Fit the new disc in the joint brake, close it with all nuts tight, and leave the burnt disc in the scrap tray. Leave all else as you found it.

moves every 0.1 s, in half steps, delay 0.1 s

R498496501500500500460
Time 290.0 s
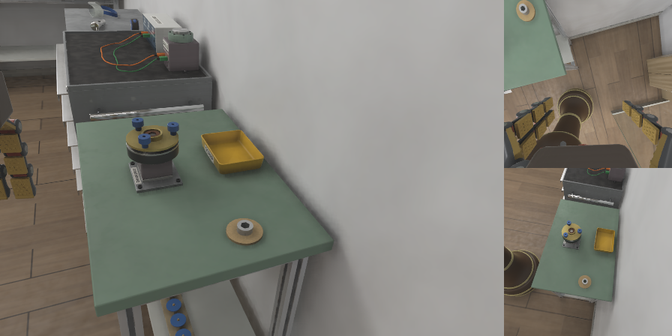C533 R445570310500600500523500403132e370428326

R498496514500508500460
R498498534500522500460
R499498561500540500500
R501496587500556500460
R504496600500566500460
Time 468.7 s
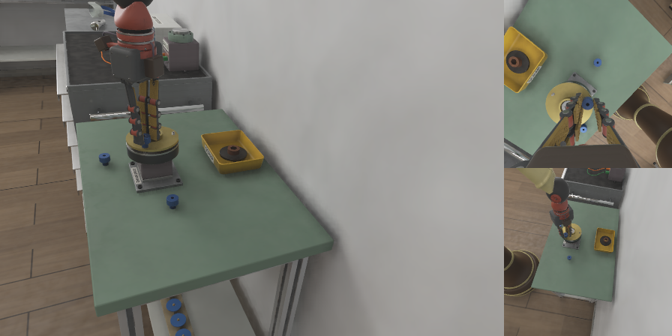C533 R452595418501600500461500408022e387450379

R499496498501610502500
R499496498501612502500
R499496498500612500500
R499496498500610500500
R499496498500610500500
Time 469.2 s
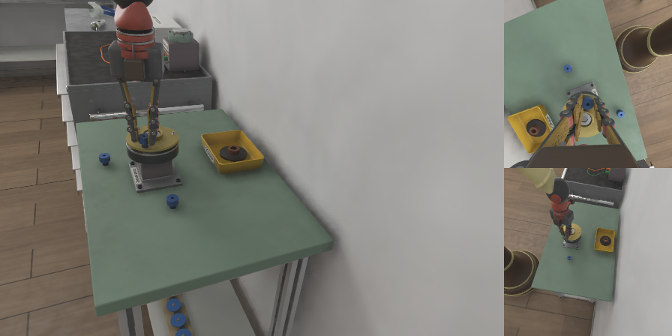C533 R452595418500600500400500497022e387450379

R499496498500610500500
R499496498500604500511
R499496498500566500500
hold
hold
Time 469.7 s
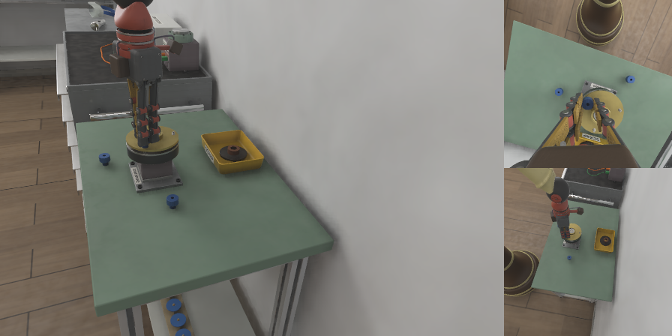C533 R452595418500600500429500570023e387450379

hold
R498498497500500500500
R498498497500492500500
R498496497500454500500
R498496497500414500500
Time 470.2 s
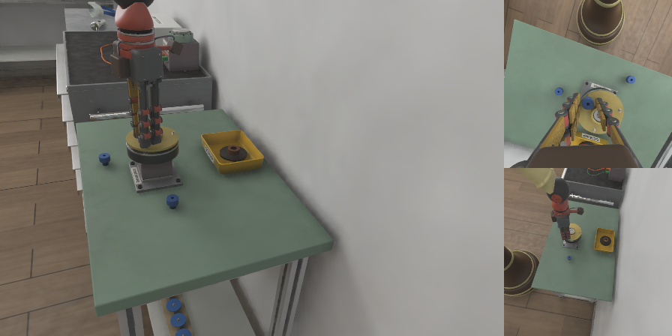C533 R452595418500600500424500566033e387451379

R498496497500394500500
R498496497500390500500
R498496497500390500500
R498496497500390500500
R498496497501390502500
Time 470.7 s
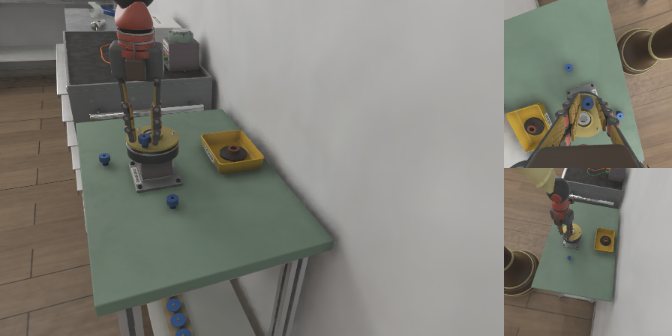C533 R452595418500600500401500483033e387450379

R500496497501390502500
R500496497500390500500
R498496497502390499500
R496496498502390499500
R498496497500390500500
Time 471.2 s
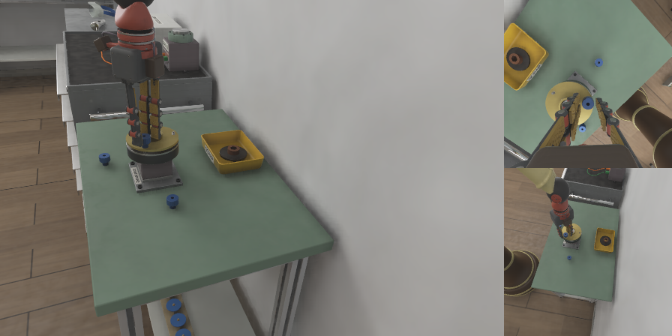C533 R452595418500600500474500403033e387450379

R499496498500390500500
R500498497500390500500
R500498497500390500500
R498496497500390500500
R498496497500390500500
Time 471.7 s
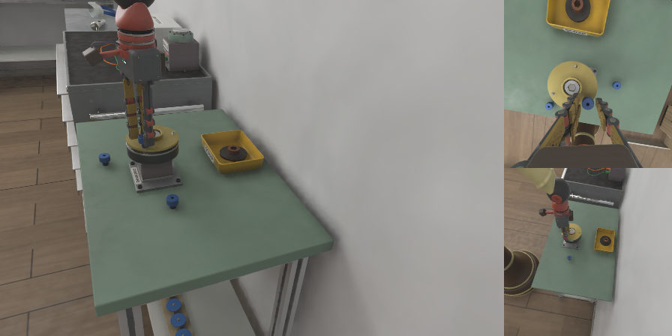C533 R452595418500600500570500428033e387451379

R498496497500390500500
R499496498502390499500
R499496498502390499500
R498496497500390500500
R498496497500390500500
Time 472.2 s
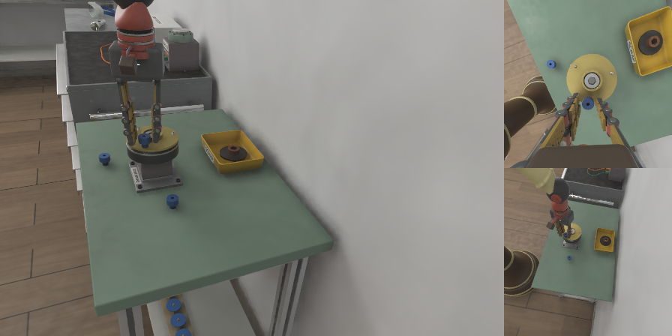C533 R452595418500600500597500523033e387451378

R499496498500390500500
R499496498500390500500
R498496497500390500500
R498496497502390499500
R498496497502390499500
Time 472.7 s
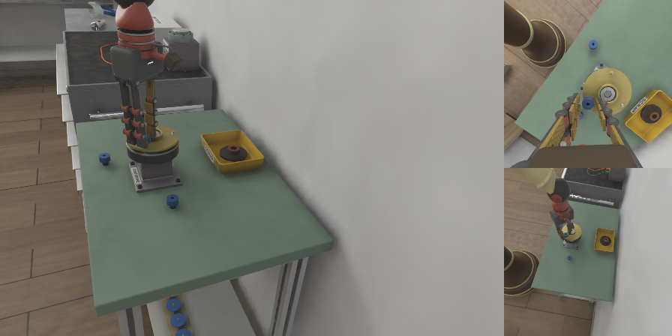C533 R452595418500600499530500596033e387451379

R498496497500396500500
R499496498500436500500
R499498498500478500500
hold
R498496497500500500467
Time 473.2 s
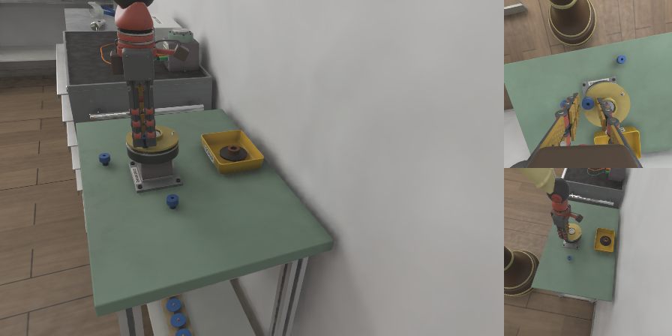C533 R452595418500600500470501595033e387451379

hold
hold
hold
hold
hold
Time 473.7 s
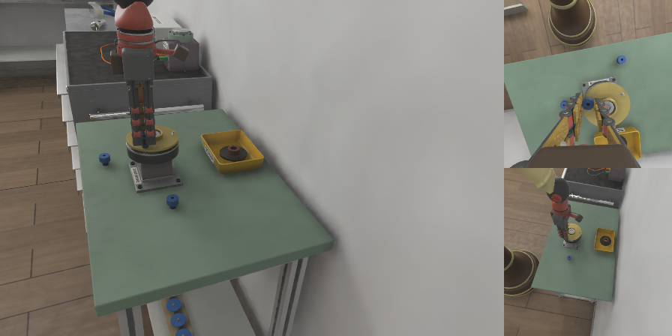C533 R452595418500600499470501596023e387451379

hold
hold
hold
hold
R499496498500546500500
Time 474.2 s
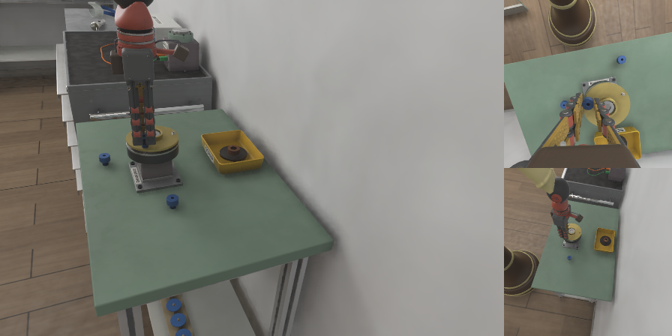C533 R452595418500600499470501596022e387451379

R499496498500592500500
R499496498502608499500
R499496496502608499500
R499496496500610500500
R499496496500610500500
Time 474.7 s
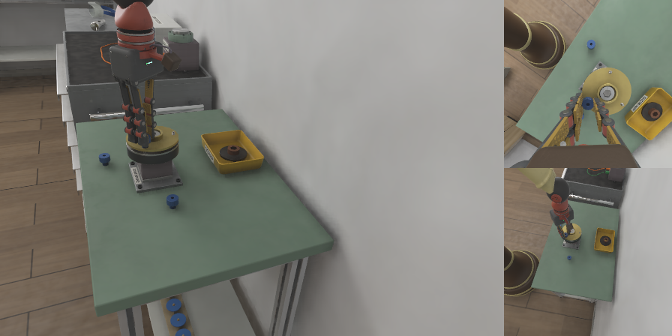C533 R452595418500600500543500590022e387451379

R499496496500610500500
R499496496500610500500
R498496497500610500500
R498496497500610500500
R498496497500608500500
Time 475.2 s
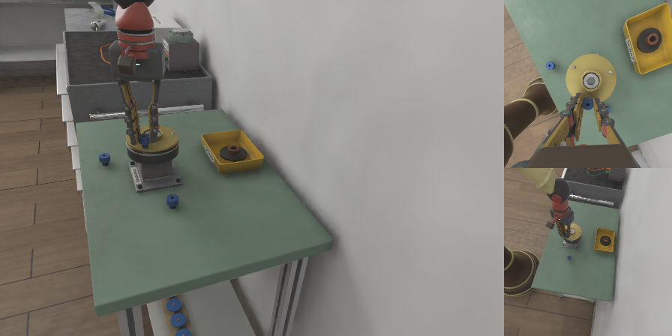C533 R452595418500600500600500499022e387451379

R498496497500608500500
R498496497500610500500
R498496497500610500500
R498496497500610500500
R498496497500610500500
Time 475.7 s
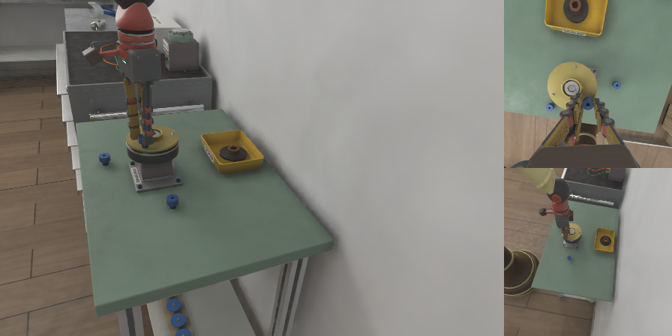C533 R452595418500600500551500414022e387451378

R498496497500610500500
R498496497500610500500
R498496497500610500500
R496496498500606500500
R496496498500588500500
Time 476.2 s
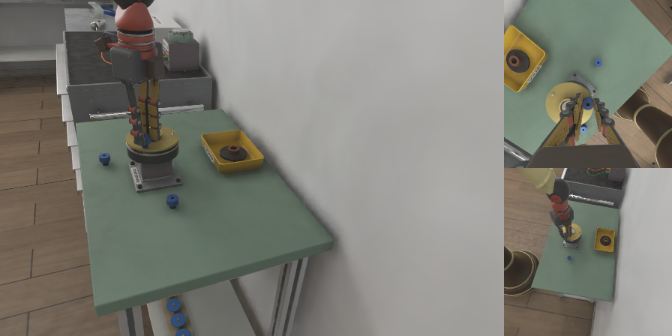C533 R452595418500600500453500412022e387451378

R496496498500570500500
R497496500500562500500
R497496500500558500500
R497496500501546502500
R499496498501530502500
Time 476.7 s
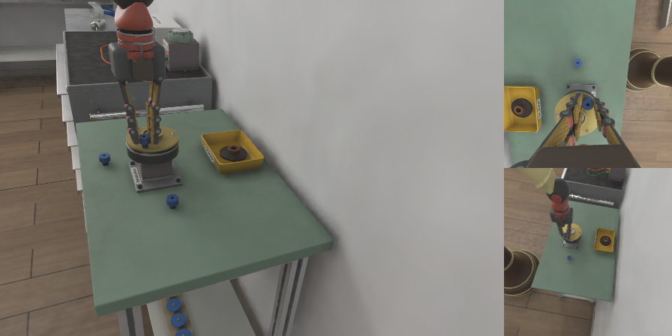C533 R452595418500600500413500451022e387451379

R499496498500522500500
R499496498500522500500
R499496498502522499500
R499496498502522499500
R499496498500522500500
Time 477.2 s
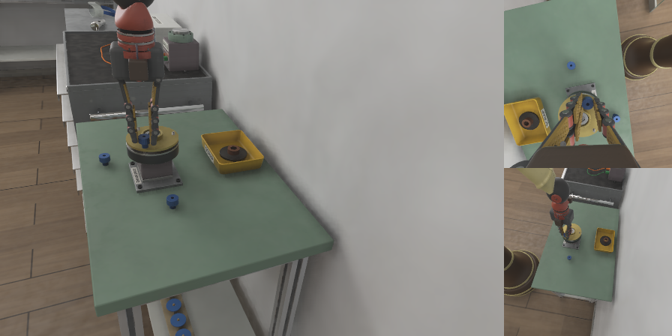C533 R452595418500600500403500474022e387451379

R499496498500522500500
R500496497500520500500
R500496497500520500500
R500496497500522500500
R500496497502524499500
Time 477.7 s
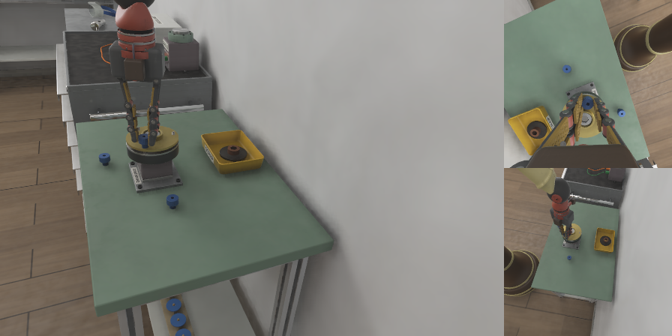C533 R452595418500600500400500492022e387451379

R499496496502538499500
R499496496500554500500
R499496496500560500500
R496496495500558500500
R496496495500546500500
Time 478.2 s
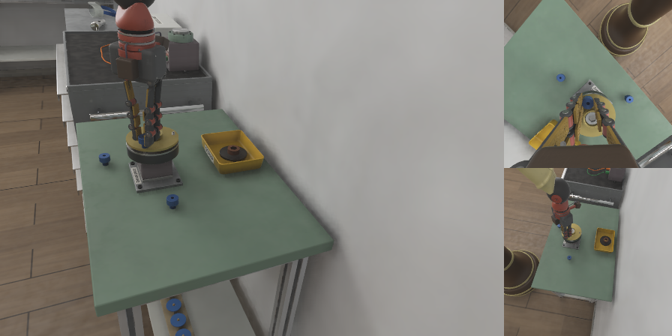C533 R452595419500600501406500533022e387451378

R498496497500480500500
hold
hold
hold
hold
R498496497500496500516
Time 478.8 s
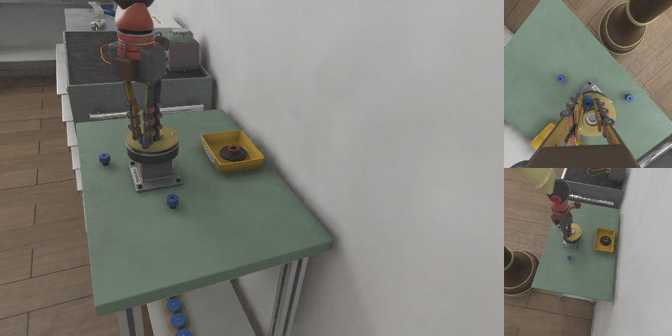C533 R452595419500600501405500530022e387451378

hold
hold
hold
hold
hold
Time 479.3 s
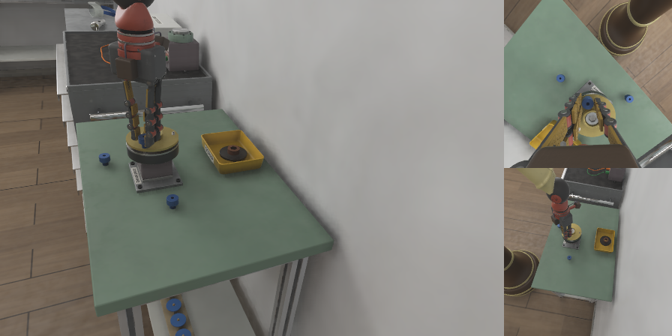C533 R452595418500600501404500529030e387451378

hold
hold
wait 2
R498474497500490500500
R501452494500474500500
R512440486500440500500
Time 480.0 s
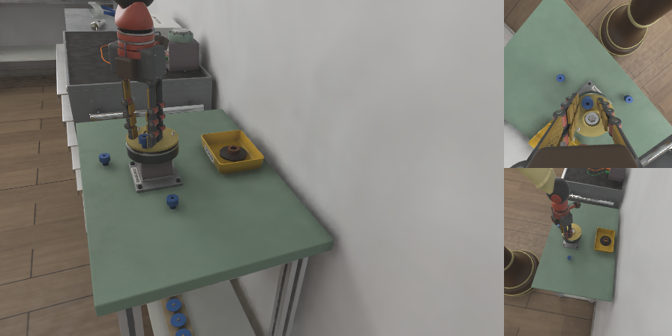C533 R452594418500600500403500526038e386450378

R522446473500410500500
R537466459500398500500
R548488451500396500500
R550506447500394500500
R546516452502394499500
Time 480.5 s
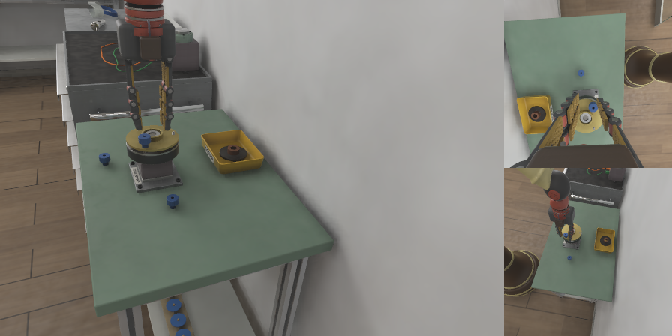C533 R459583411500600500413500450038e387446372

R535534460502394499500
R523552470499394498500
R512566483500394497500
R504570492500394497500
R499570496500394497500
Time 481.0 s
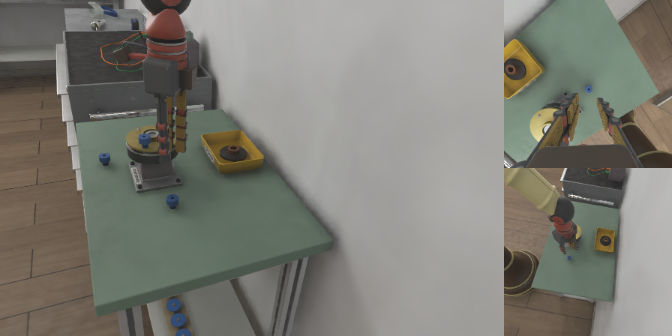C533 R468593402499600500484500401038e396455370

R498568497500398497500
R498558497502416499500
R499544498502438499500
R499522498500466497500
R498506497499488498500
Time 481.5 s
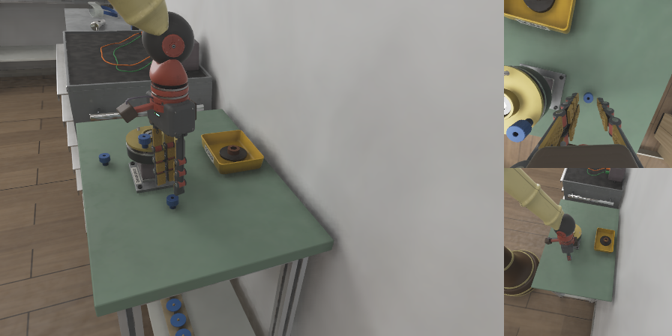C533 R469613402499600501570501429038e402466372

hold
hold
R498512497
R498526497
R498532497
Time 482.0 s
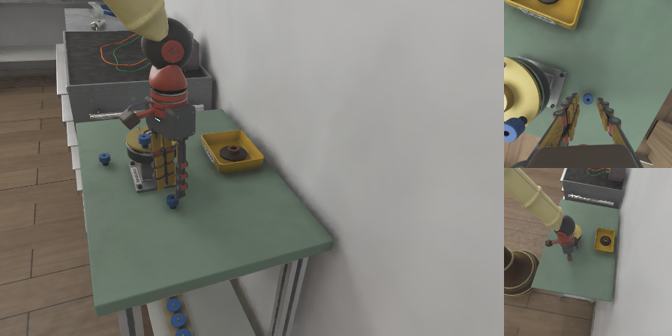C533 R469615402500600500574500432038e403467373

R500522500502500499500
R499512498
hold
hold
R498494497500500500462
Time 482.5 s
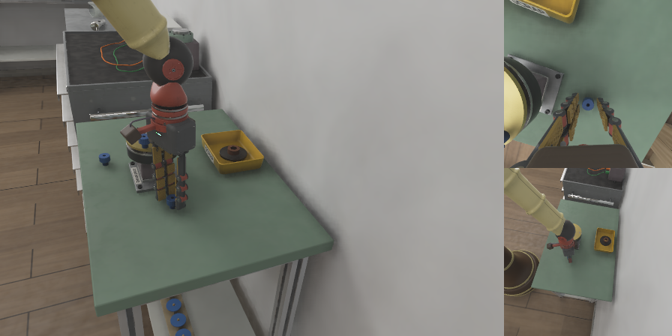C533 R469621402500600500574500432038e405471374

hold
hold
hold
hold
hold
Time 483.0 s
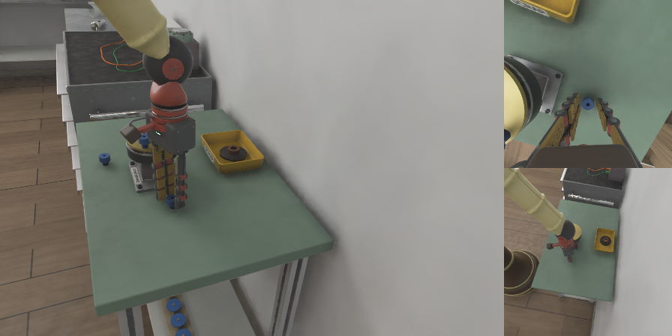C533 R469621401500600500574500432032e405471373

hold
hold
hold
hold
hold
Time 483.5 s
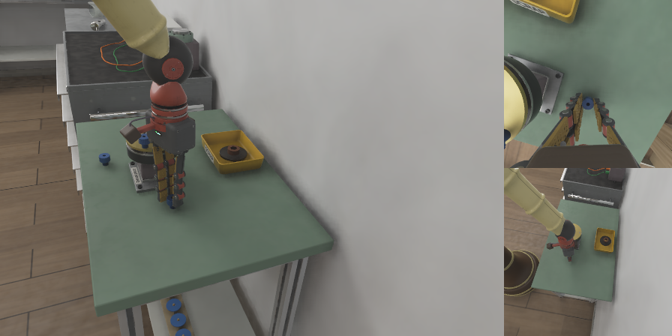C533 R469621401500600500574500432022e405471374

hold
R499474498500492500500
R498448497500480500500
R499426498502446499500
R498418497500414500500
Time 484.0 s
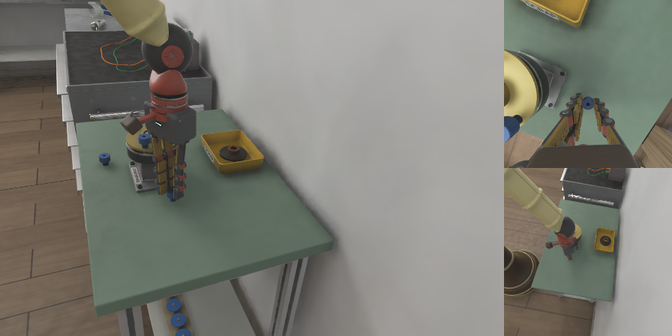C533 R469616402500600500578500438022e403468373

R498414497500398500500
R498414501500394500500
R497418512500394500500
R493426528498394501500
R490450550498394501500
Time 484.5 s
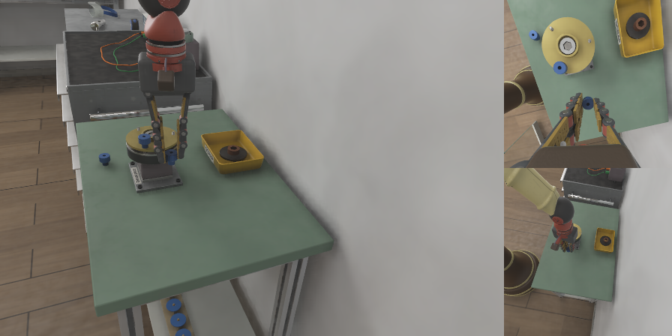C533 R469592403501600501594499533022e395454370

R488476570500394500500
R485492579500394500500
R485496579502394499500
R484498578503396500500
R486498574503398500500
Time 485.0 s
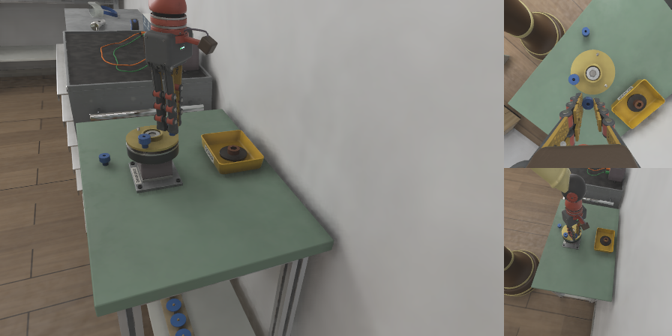C533 R465588424500600499523501597022e392454379

R487510555503416500500
R491520534502438499500
R494516512502466499500
hold
hold
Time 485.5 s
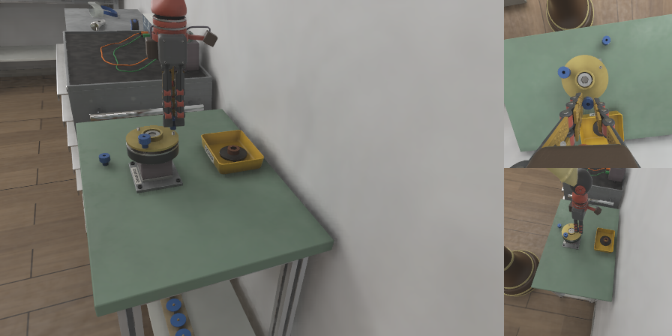C533 R463592435500600500466500594022e392459386

R498496497
hold
R499502498
R499506498
R498506497
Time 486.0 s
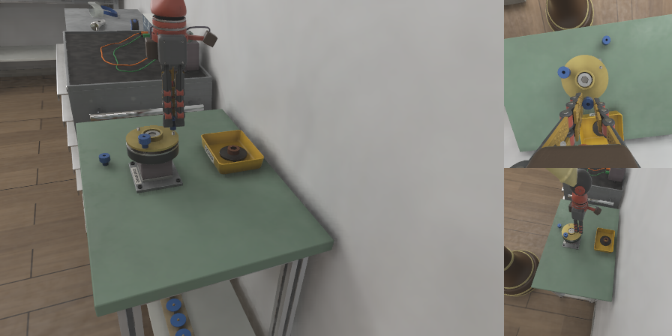C533 R463592435500600500466500594022e392459386

R498504497
R498502497
R498502497
hold
hold
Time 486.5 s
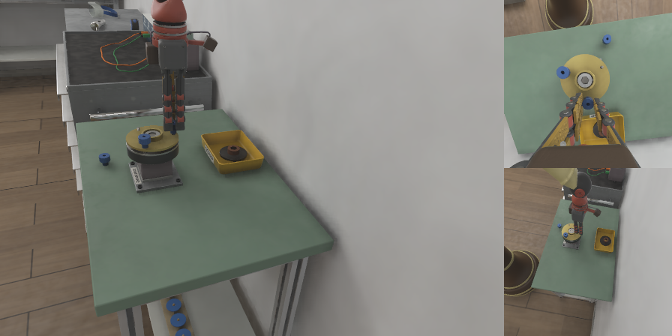C533 R463594435500600500466500594022e393460387

R496498498500546500500
R496498498500592500500
R498498497500610500500
R498498497501610502500
R498498497501610502500
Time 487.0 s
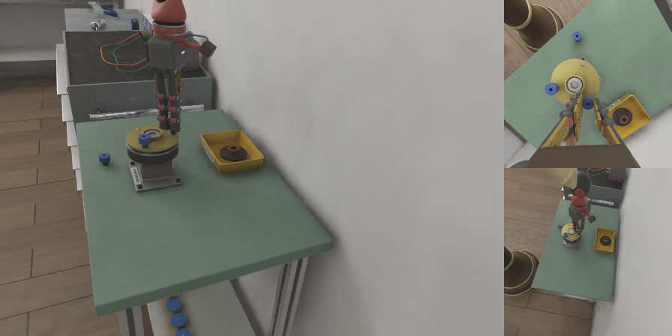C533 R463594435500600500529499596022e392460387

R496498498498610501500
R496498498498610501500
R496498498501610502500
R498498497501612502500
R498498497501612502500
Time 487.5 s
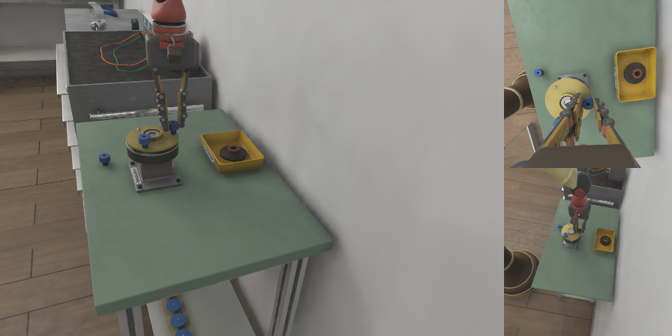C533 R463594435501600500594499534022e392460387

R498498497501610502500
R496498498501610502500
R496498498501610502500
R496498498501610502500
R496498498501610502500
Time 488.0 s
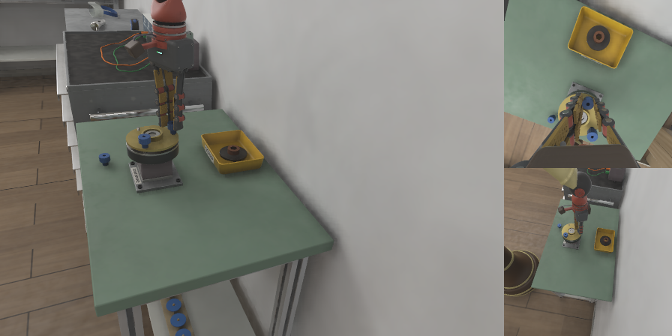C533 R463594435501600500570500429022e392460387

R496498498501610502500
R496498498501610502500
R496498498501610502500
R496498498501610502500
R496498498501612502500
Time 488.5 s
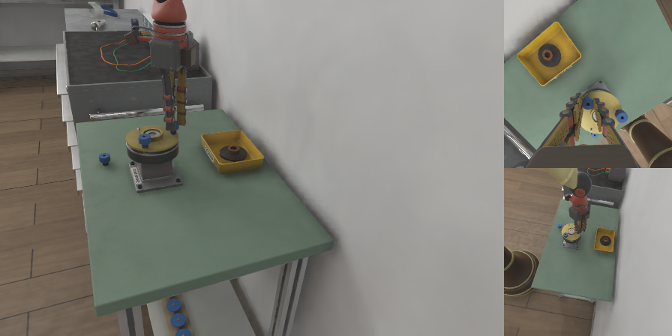C533 R463594435501600500485500401022e392460387

R496498498501612502500
R496498498501610502500
R496498498501610502500
R496498498501610502500
R496498498501610502500
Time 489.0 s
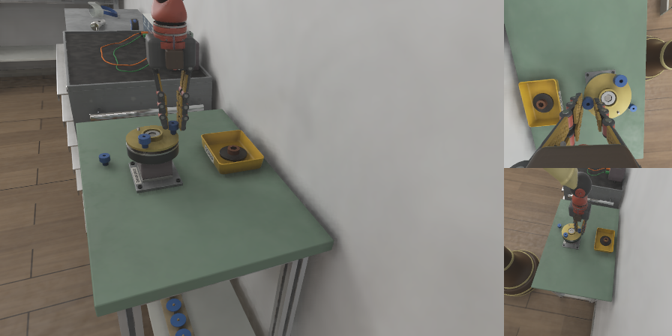C533 R463594435500600500404500473022e393461387

R497498500500610500500
R497498500500610500500
R497498500501602502511
R497498500501564502500
R497498500500524500500
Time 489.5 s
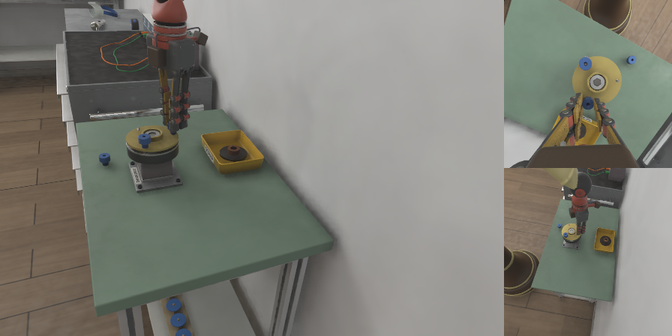C533 R463594435500600500423500564022e393461387

hold
hold
hold
R498494494502492499500
R498494497502454499500
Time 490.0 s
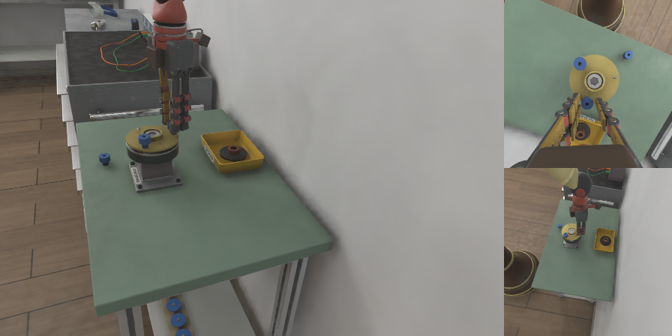C533 R463595435500600500426500567033e393461387

R498494497500412500500
R499496498500392500500
R499498498500390500500
R499496498500390500500
R498494497502388499500
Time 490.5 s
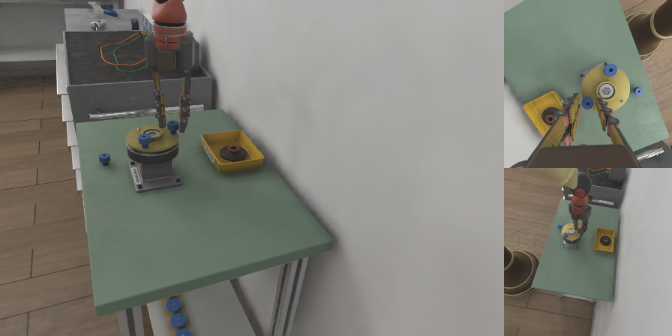C533 R463595435500600500401500488033e393461387

R498496497503388500500
R496496495500390500500
R499496496500390500500
R499496498500390500500
R499496498500390500500
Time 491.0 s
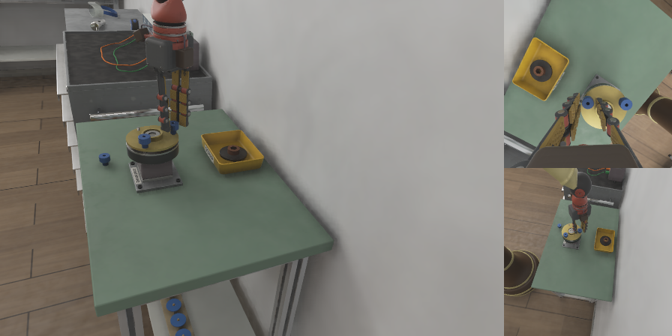C533 R463594435500600500451500413033e393461387

R498496497502388499500
R498496497502388499500
R498496497502390499500
R498496497500390500500
R498496497500390500500
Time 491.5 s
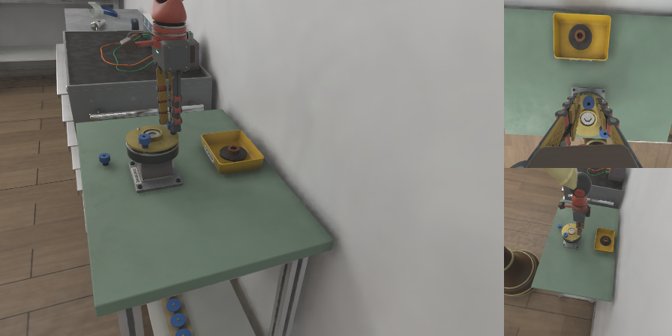C533 R463594435500600501559501419033e393461387

R499498498502390499500
R499496498502388499500
R498496497499388498500
R498496497500390497500
R498496497502390499500
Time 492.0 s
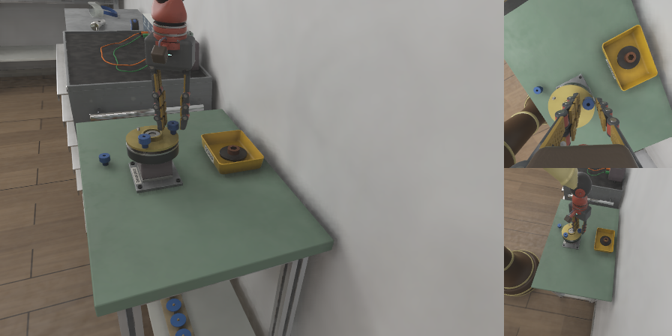C533 R463594435500600500599500510033e393461387

R498496497500390500500
R499496498500390500500
R499496498500388500500
R498496497502388499500
R498496497502398499500
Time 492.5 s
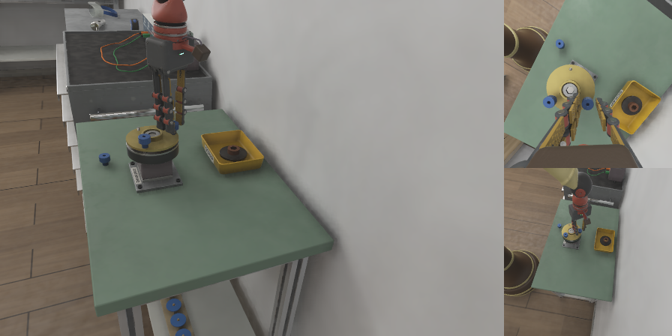C533 R463594435500600500541500591033e393461387

R498496497500436500500
R498496497500476500500
hold
R499496498502502499467
hold
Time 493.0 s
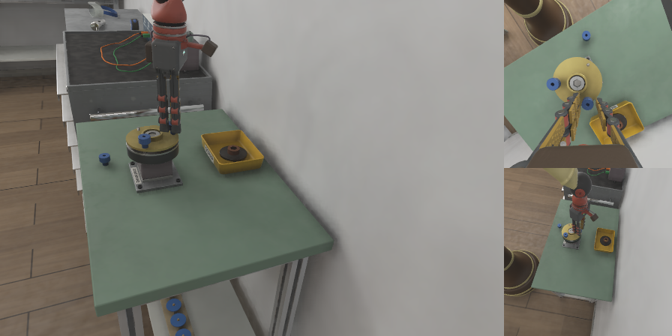C533 R463594435500600500503500600033e393461387

R498496497500500500500
hold
hold
hold
hold
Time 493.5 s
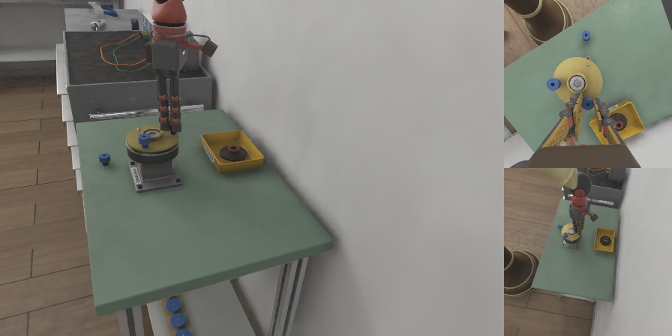C533 R463595435500600500503500600023e393461387

hold
hold
hold
hold
hold
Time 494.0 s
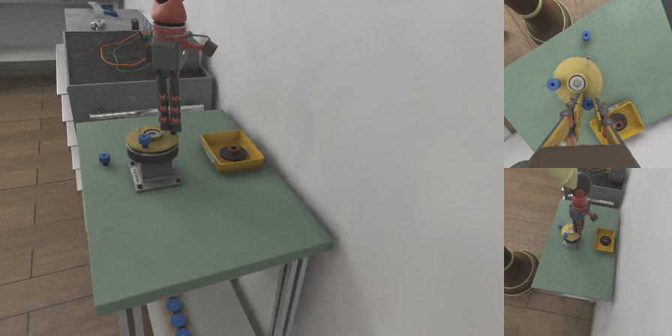C533 R463595435500600500504500600022e393461387

R499496498500546500500
R499496498500592500500
R498496497500610500500
R498496497500612500500
R498496497501612502500
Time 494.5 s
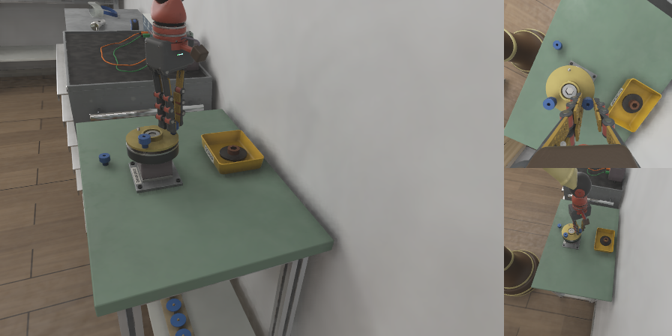C533 R463595435500600500555500584022e393461387

R498496497500610503500
R498496497498610501500
R496496498498612501500
R496496498501612502500
R495496496501610502500
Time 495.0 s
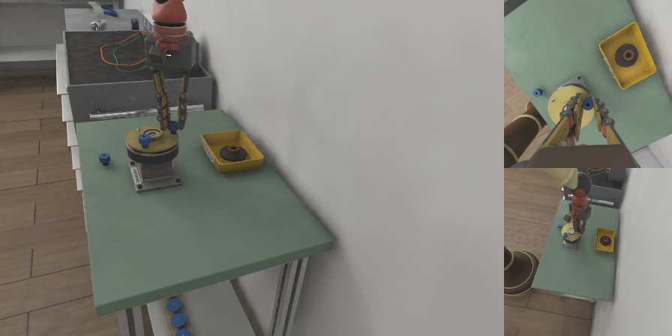C533 R464595435500600500599500485022e393461387

R495496496501610502500
R496496498501612502500
R496496498500612503500
R496496498501610502500
R496496498501610502500
